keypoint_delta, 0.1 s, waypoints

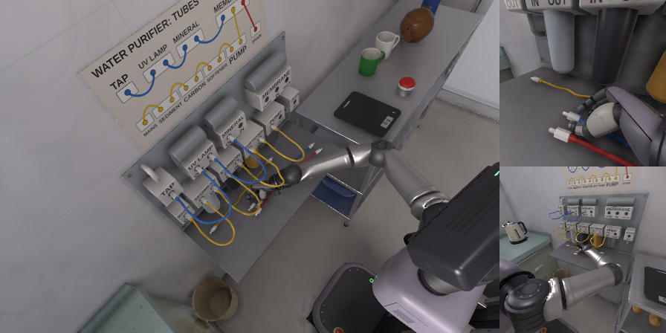R -132 973 425, -42 71 -57, -80 0 60, 12, tips 13 22 104, 12 57 105, 5 37 63, -8 34 56. Base. Camera 1786, -13 85 51, 99 15 0

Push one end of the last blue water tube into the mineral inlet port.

R501505500496500502503500496t500501500i500500500m500500500r500500501 B500500500
